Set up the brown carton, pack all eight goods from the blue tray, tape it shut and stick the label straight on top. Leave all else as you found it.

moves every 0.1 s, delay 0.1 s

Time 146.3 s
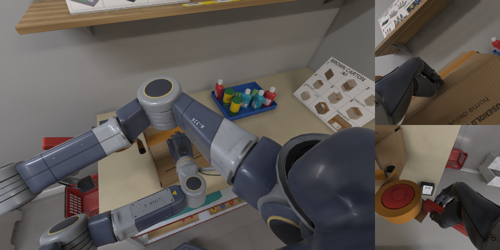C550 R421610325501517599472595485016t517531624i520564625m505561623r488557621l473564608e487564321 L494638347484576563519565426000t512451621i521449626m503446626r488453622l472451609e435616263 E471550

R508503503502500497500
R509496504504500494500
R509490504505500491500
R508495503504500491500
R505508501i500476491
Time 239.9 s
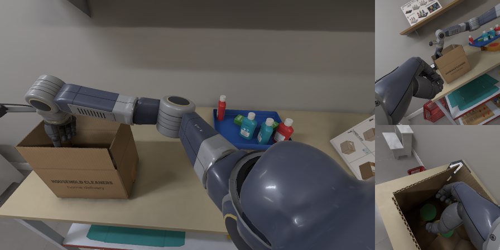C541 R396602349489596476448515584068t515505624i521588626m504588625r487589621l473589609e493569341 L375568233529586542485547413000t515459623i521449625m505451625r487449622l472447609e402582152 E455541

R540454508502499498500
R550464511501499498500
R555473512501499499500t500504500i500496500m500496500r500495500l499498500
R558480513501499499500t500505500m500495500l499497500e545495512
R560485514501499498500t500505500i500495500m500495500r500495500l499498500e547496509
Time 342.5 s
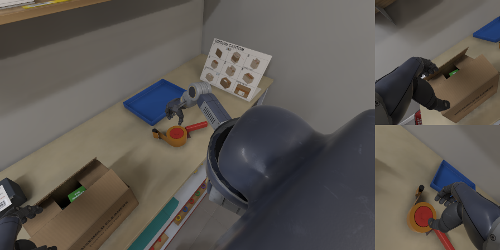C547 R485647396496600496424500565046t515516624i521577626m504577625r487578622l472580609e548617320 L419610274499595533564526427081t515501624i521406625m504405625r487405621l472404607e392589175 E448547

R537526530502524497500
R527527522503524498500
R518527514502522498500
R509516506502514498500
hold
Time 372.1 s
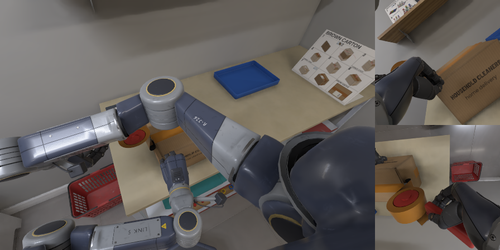C550 R434612329527528592488596475017t519527625i522563627m504556625r488549619l473554608e488565321 L491638324485577563518564426000t513458622i522451625m504449625r488449622l472447610e426616259 E471551

R504517501
R505518502
R505517502 Lt500499500i499501500
R505515502502500497500
R505512502
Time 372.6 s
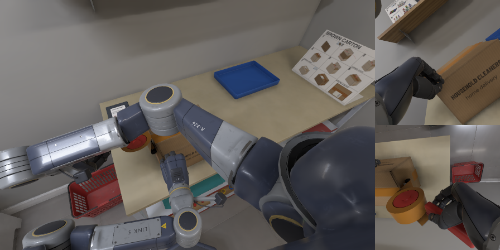C550 R433620329528527592489596475017t518527625i522562626m504556625r488549619l473554608e488570319 L491638324485577563518564426000t513457622i523449626m504449625r488449622l472447610e426616260 E471551

R505507502
hold
hold
R505500502 Lt500499500
hold
R505499502502500498500 Li500502499
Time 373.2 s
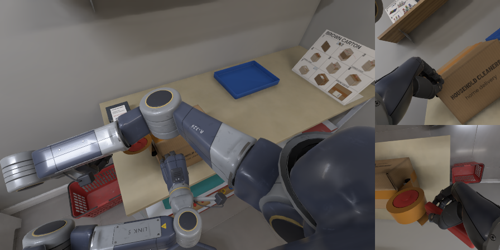C550 R433624329528527592489596475017t518527625i522562626m504556625r488549619l473554608e487572319 L491638324485577563518564426000t513457623i522449626m504449625r488449622l472447610e426616260 E471551

R505495502498500504500
R504489501494500511500 Lt500498500
R502481500492500514500t491537483i497471486e522493520
R499473498492500515500e520489518
R495463495493500513500t495537484i497473488e515487513
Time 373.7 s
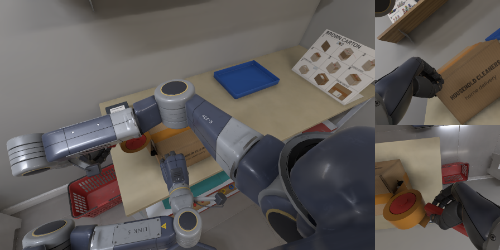C550 R433620329522540589474591466017t514527624i522561626m504557625r488552620l473554608e494570325 L491638324485577563518564426000t513456623i523449626m504449625r488449622l472447610e425616259 E471551

R493457493494500510500e507485507 Li499502499
R497459495496500506500e506482506
R502464499498501504500
R505466502498501504500
R506467503498500504500
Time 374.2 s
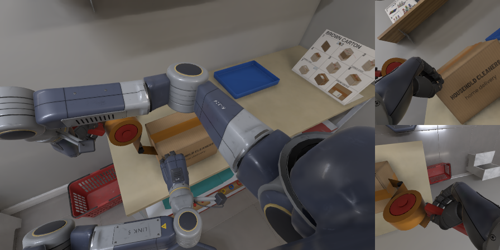C550 R431600327514553584458580457017t513526624i521560626m504556625r488552621l473554608e499562330 L491638324485577563518564426000t513456623i522448626m504449625r488449622l472447610e426616260 E471551

R509468503498500504500
R512467504498500504500t498538484
R513467505498500504500
R512469505499500504500e517483508
R507481502e512484505
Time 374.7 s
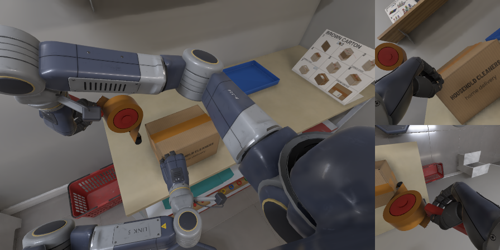C550 R436581330508559580450572452017t513526624i521560626m504556625r488553621l473554608e506557334 L490638324485577563518564426000t513456623i522448626m504449625r488449622l472447610e425616259 E471551

Re504493501
R500499498
hold
hold
R501499498500500500500t499538484m501491496r501495498
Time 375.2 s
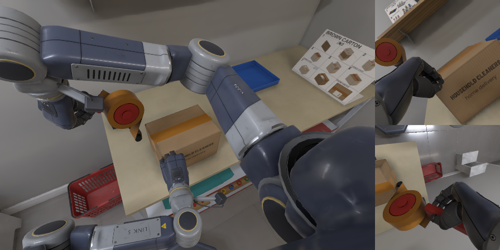C550 R437578331507559580449571452017t513526624i521560626m504556625r488553621l473554608e508552335 L490638324485577563518564426000t513456623i522448626m504449625r488449622l472447610e425616259 E471551

R500496500500504502500 L502491496
R499492503500512505500 L503475492e501495506
R498491506501517507500 L492464494497498499500e495492506
R497493510501518507500 L472460501491495496500e484491502
R496495515501517507500t500538484 L457460506487494494500e476491498
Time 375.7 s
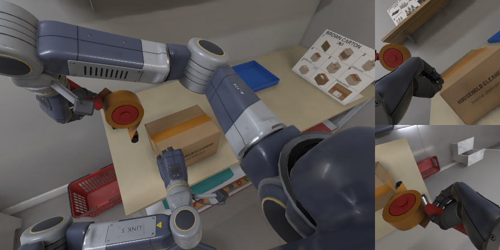C550 R437576333516561578435566462017t513526624i521560626m504557625r488553621l473554608e508552335 L487627322485579559520561424000t513456623i522448626m504449625r488449622l472447610e425614261 E471551

R496497519500517508500 L452460507487495494500e475490497
R496498523500518508500 L452462505488497494500e475489496
R497500525501518507500 L452464503490498495500e474488494
R499501527501518507500 L450466500492499495500e472489488
R500502529501518507500 L448469497493501495500e471491481
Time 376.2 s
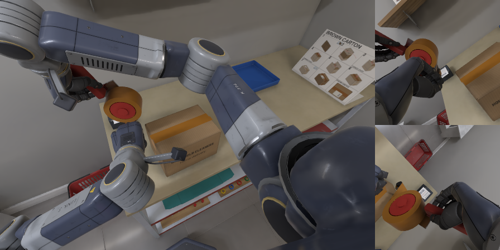C550 R435576346532565569417555488017t513526624i521560626m504557625r488553621l473554608e508552335 L461606325491592539532540414000t513456623i522448626m504449625r488449622l472447610e412609259 E471551

R500504531501517507500t501538484r500495497 L447473493494503495500e470494473
R500505532500517507500 L445477489496504495500e472498466
R503505534500518507500 L445482484498504495500e477503458
R505505535501518507500 L446487479500503496500e484508452
R508505536501517508500 L447494474502502497500e494514446
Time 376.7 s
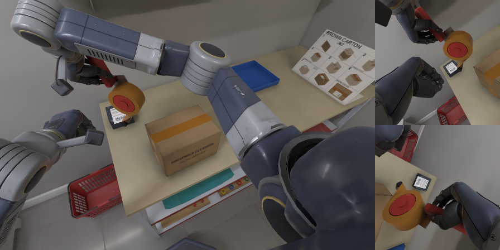C550 R436580364545570555411542518017t514526624i521560626m504556625r487552620l473554608e510554335 L432594319502595532530530409000t513456623i522448626m504449625r488449622l472447610e397607243 E471551

R510506536501517508500 L449501469503501498500
R513506536501518507500 L453506465504500499500
R515506536501518507500 L455511462505499500500i499503499
R517506536501518508500t502538484 L458515460506497500500
R520506535501517508500 L460518459507496501500
